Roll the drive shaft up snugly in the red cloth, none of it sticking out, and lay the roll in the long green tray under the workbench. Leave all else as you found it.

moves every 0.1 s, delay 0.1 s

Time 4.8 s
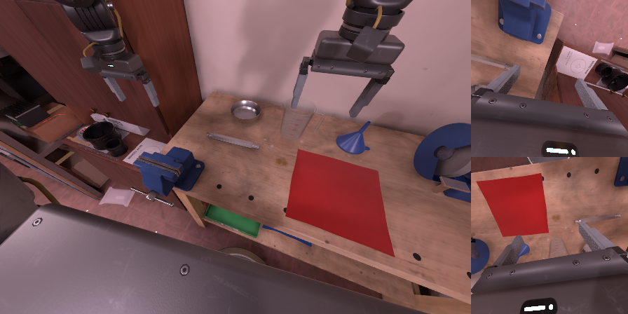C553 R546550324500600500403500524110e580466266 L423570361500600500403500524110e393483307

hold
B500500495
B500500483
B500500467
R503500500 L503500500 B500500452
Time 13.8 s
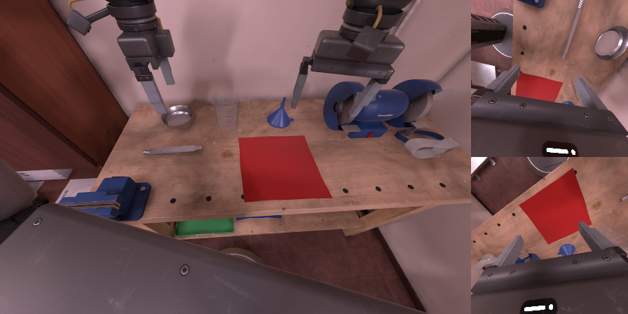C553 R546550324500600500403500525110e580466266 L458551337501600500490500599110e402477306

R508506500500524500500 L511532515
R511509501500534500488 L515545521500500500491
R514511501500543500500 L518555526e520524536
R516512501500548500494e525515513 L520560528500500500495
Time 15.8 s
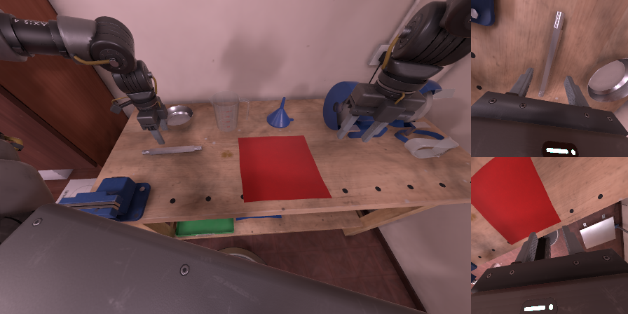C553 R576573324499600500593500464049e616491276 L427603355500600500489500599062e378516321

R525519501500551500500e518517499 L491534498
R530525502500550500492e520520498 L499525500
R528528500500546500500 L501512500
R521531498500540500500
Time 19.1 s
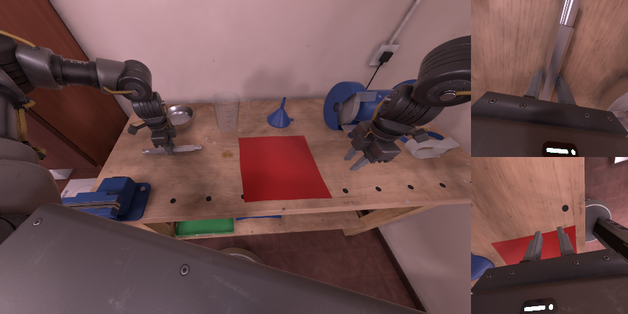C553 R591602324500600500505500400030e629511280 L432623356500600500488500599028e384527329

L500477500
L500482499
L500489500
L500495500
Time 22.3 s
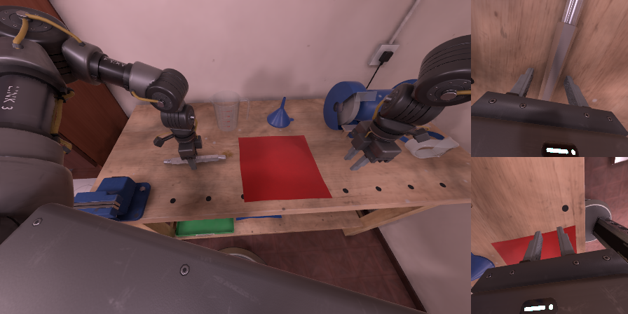C553 R591602324500600500505500400030e628511280 L458625343500600500487500599061e404527340

L500499499500500500460
L500500500500500500460
L500500500500500500460
L500500500500500500460
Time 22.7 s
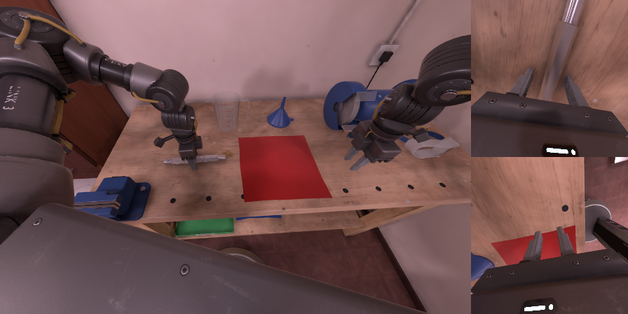C553 R591602324500600500505500400030e628511280 L458625343500600500487500599051e404527340

L500500499500500500460
L500500499500500500470
L500499500
L500496500
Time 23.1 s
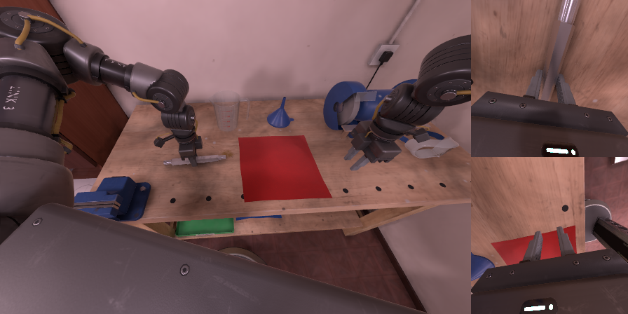C553 R591602324500600500505500400030e628511280 L458625343500600500488500599028e404527340

L500490500
L500482499
L500477499
L501479500
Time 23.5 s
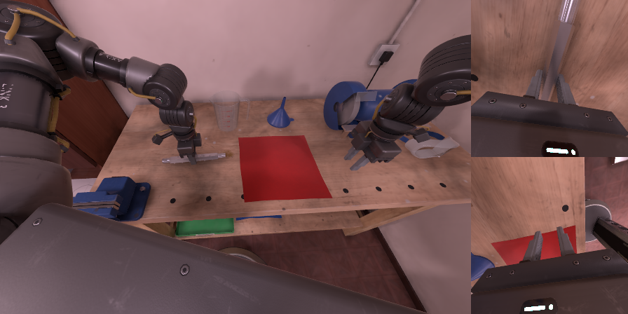C553 R591602324500600500505500400030e628511280 L458619342500600500487500599028e403523339

L500485501
L500492500
hold
hold
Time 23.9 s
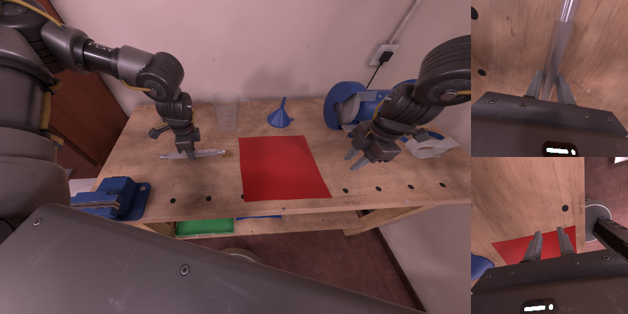C553 R591602324500600500505500400030e628511280 L458615343500600500487500599028e403521338

hold
L509499498e510496503
L519499496e521495506
L537498492500501500500e536496511
L551498489e551497512
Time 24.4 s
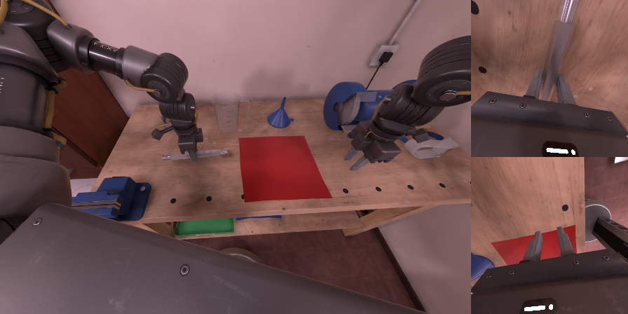C553 R591602324500600500505500400030e629511280 L463616342500600500487500599028e411520340

L562498487500502500500e563495511
L565499486e566498508
L567499485500502499500e566500504
L566499485500502499500e565501499
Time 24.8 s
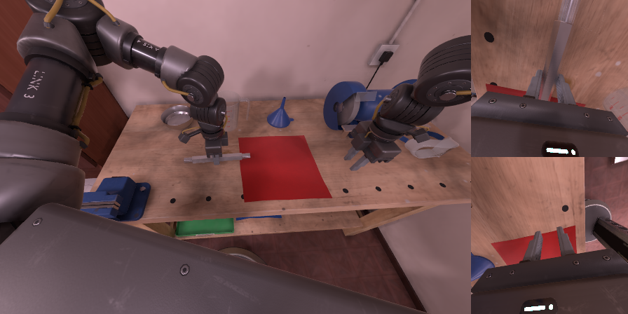C553 R591602324500600500505500400030e628511280 L488615337500600500490500599028e437519344

L566499485e565501494
L565498486500502500500e563503490
L564499486e561504486
L562501487500502499500e558506483
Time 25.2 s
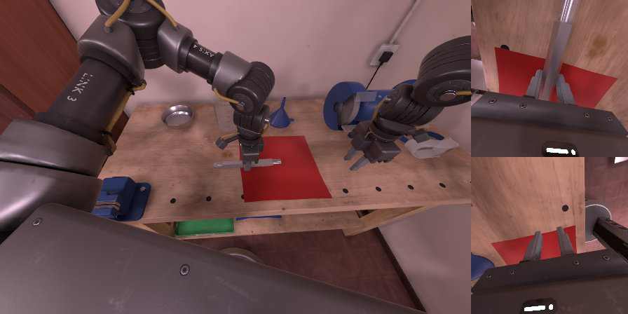C553 R591602324500600500505500400030e628511280 L515615331499600500492500600028e464520340

L557505487e552508482
L549508489e546511482
L537509492e536510484
L525507495
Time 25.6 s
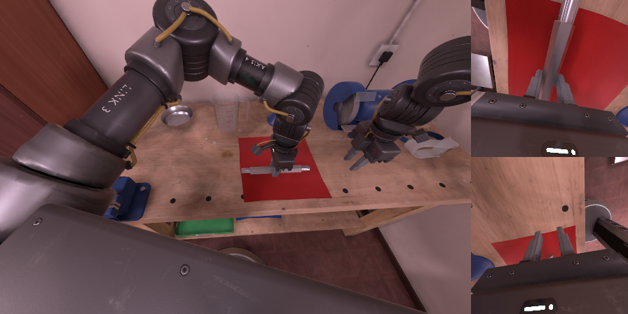C553 R591602324500600500505500400030e628511280 L537618326500600499494501600028e483524333

L511503498
L503500500500501500500
hold
hold
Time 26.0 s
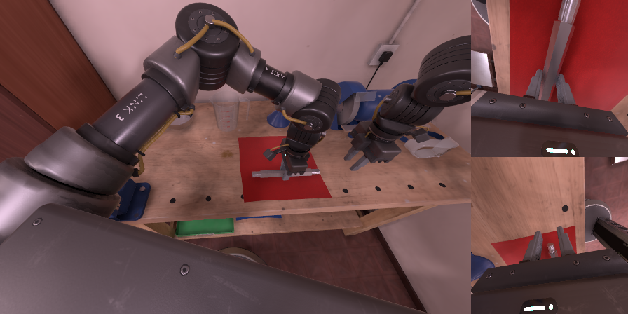C553 R591602324500600500505500400030e628511280 L542620325500600499494501600028e486525331

hold
L498504500501500500500
L496508500
L495511499
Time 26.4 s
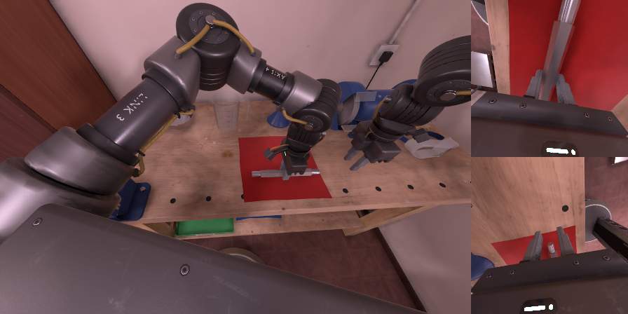C553 R591602324500600500505500400030e628511280 L542621325500600500495500600028e486526332

L496511500500500499518
L498507500
hold
hold
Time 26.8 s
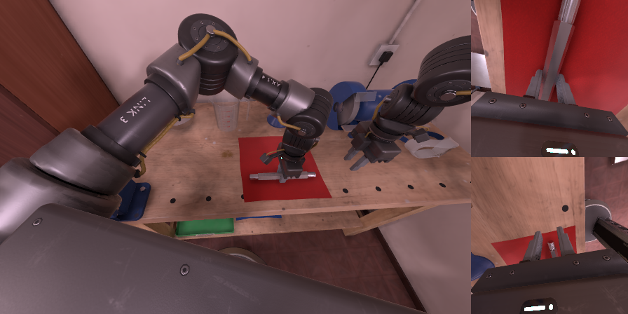C553 R591602324500600500505500400030e628511280 L540625325501600500494500600042e485528333

R499500499 L499499499
R495503497 L496493500
R488507494 L491485499500500500495
R477512489 L481478491
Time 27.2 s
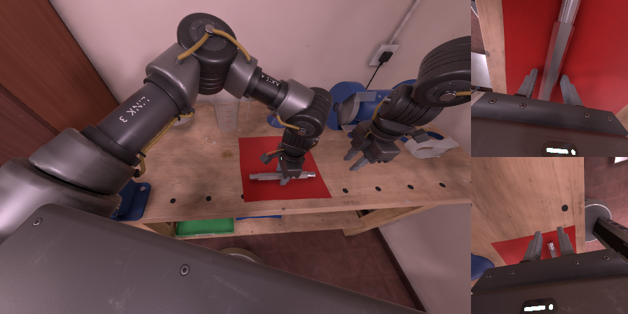C553 R589603323500600500505500400030e628512281 L539623325501600500495500600046e483526334

R469516485 L472477481500500500490
R463519483 L465486471
R462520482 L463498465e484493505
R463521482 L471510470500500501500e493503504
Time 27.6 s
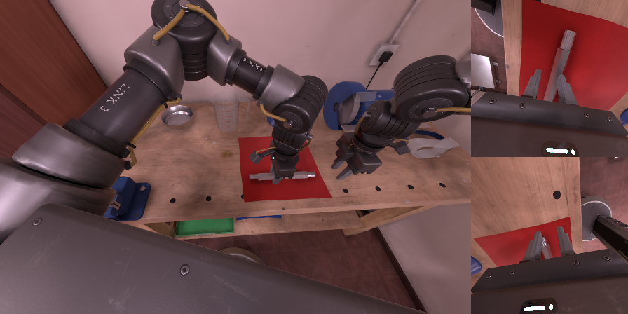C553 R577610318500600500505500400030e623516289 L528616317501600501495499600032e475521337

R467523483 L481518480e499510504
R476523488 L492522490
R485523493 L497520496499500500503
R493521497 L500513499
